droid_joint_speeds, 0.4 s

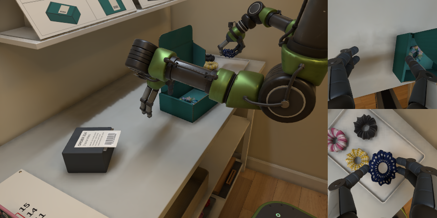R joints 23 9 89 38 -71 83, 611 -386 861, 39 -24 -89, -51 -86 1, 57, tips 0 -37 141, 12 37 143, -12 37 143. L joints 15 2 99 54 -96 81, 525 214 874, 27 -19 -95, 3 -98 20, 105, tips 0 62 145, 12 -60 147, -12 -60 147. Torso joints 671. Base. Camera -5 747 1289, 59 -62 -51, -74 -67 -4

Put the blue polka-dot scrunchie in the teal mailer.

[-0.44, -0.46, 0.58, -0.28, 0.13, 0.46, 0.68, 0.000, 0.000, 0.000, 0.000, 0.000, 0.000, 0.000, 0.000, 0.000, 0.00, 0.00, 0.00, 0.00, 0.00, 0.00, 0.16, 0.000, 0.000, 0.000, 0.000, 0.000, 0.000, 0.000, 0.000, 0.000, 0.000, 0.000, 0.000, 0.000]
